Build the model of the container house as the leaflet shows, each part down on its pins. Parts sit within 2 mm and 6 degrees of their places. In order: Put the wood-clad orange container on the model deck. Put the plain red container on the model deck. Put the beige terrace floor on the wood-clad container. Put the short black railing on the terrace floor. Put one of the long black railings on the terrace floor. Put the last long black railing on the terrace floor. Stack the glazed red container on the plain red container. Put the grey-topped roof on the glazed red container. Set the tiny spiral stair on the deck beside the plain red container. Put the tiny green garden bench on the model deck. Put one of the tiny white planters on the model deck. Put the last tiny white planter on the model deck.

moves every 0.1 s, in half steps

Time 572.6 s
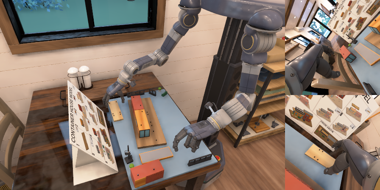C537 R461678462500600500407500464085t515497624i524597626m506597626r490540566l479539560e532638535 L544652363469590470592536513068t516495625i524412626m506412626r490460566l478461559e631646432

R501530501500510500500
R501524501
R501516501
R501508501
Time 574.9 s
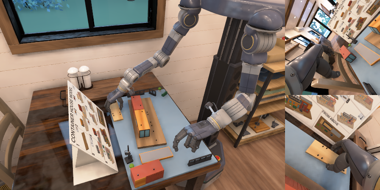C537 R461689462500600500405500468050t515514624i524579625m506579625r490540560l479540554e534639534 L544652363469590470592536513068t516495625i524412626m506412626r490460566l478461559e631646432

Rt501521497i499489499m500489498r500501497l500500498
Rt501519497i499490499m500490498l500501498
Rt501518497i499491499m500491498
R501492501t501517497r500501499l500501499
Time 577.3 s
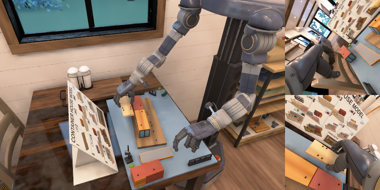C537 R480662443500600501403500476051t515513624i524579625m506579625r490543556l478542551e526634522 L544652363469590470592536513068t516495625i524412626m506412626r490460566l478461559e631646432

R579490423501508499500e492482432
R578496425501508499500e499480428
R574500429500506500500e504480430
R556506448500504500500e507486449
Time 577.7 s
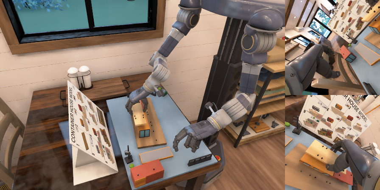C537 R497662426500600502402500481051t515513624i524579625m506579625r490543556l478542551e526630507 L544652363469590470592536513068t516495625i524412626m506412626r490460566l478461559e631646432

R533510470500502500500
R514512488
R504508498
R500510503
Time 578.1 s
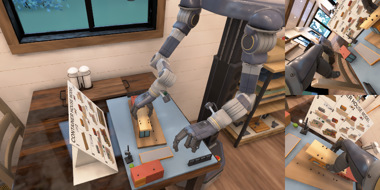C537 R502664422500600502402500482051t515513624i524579625m506579625r490543556l478542551e527630503 L544652363469590470592536513068t516495625i524412626m506412626r490460566l478461559e631646432

R500512503
R501510501
R503506503
R502504504
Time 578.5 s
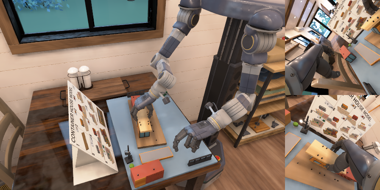C537 R502666422500600502402500482051t515513624i524579625m506579625r490543556l478542551e528630504 L544652363469590470592536513068t516495625i524412626m506412626r490460566l478461559e631646432

R500500503
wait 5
R500498503
hold
hold
R499502504
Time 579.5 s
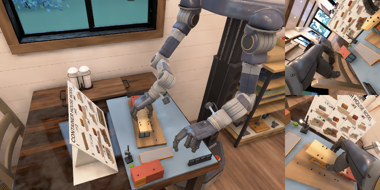C537 R502667422500600502402500482051t515513624i524579625m506579625r490543556l478542551e528630504 L544652363469590470592536513068t516495625i524412626m506412626r490460566l478461559e631646432

R496506504
R496508504
R500508503
R501508501
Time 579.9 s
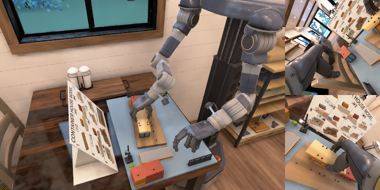C537 R501668422500600502402500482051t515513624i524579625m506579625r490543556l478542551e528631504 L544652363469590470592536513068t516495625i524412626m506412626r490460566l478461559e631646432

R501508501
R500510503
hold
hold
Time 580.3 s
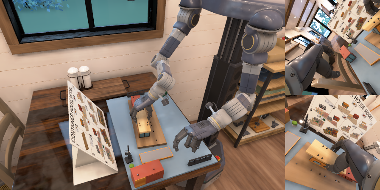C537 R501669422499600502402500482051t515513624i524578625m506578625r490543556l478542551e529631504 L544652363469590470592536513068t516495625i524412626m506412626r490460566l478461559e631646432

Rt503523496i498490499m500490498
hold
Rt503524496
Rt502524496
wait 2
R503500503
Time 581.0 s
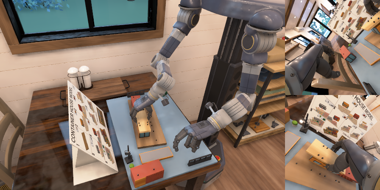C537 R501669422500600502402500482051t516513624i523579625m506579625r490543556l478542551e529631504 L544652363469590470592536513068t516495625i524412626m506412626r490460566l478461559e631646432

R503494503
R500490503
R500486503
R501488501
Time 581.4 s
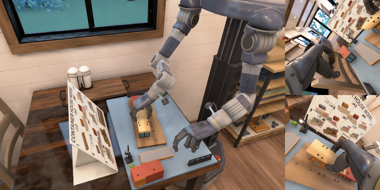C537 R501668422500600502402500482051t516513624i523579625m506579625r490543556l478542551e528631504 L544652363469590470592536513068t516495625i524412626m506412626r490460566l478461559e631646432

R503492503
hold
hold
hold
R501502501503496500500
